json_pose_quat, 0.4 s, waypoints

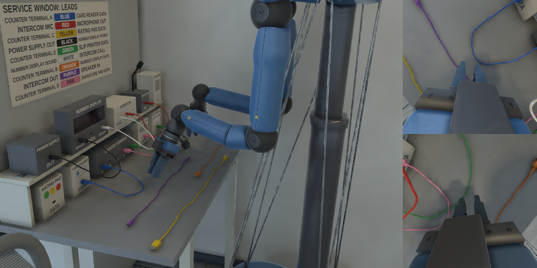R 431 -264 80, 26 -35 -90, -80 -60 0, 22. L 455 164 70, 35 35 -87, 72 -69 1, 22. Base. Camera -14 1393 655, 22 -92 -32, -97 -24 1
{"right": {"position": [0.431, -0.264, 0.080], "rotation": [0.100, 0.873, -0.435, 0.197], "gripper": 0.022}, "left": {"position": [0.455, 0.164, 0.070], "rotation": [0.098, -0.888, -0.381, -0.238], "gripper": 0.022}, "base": [0.000, 0.000, 0.000]}

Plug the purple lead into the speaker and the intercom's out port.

{"right": {"position": [0.421, -0.174, 0.070], "rotation": [0.142, 0.741, -0.636, 0.163]}, "left": {"position": [0.446, 0.327, 0.066], "rotation": [0.138, -0.777, -0.586, -0.185]}}
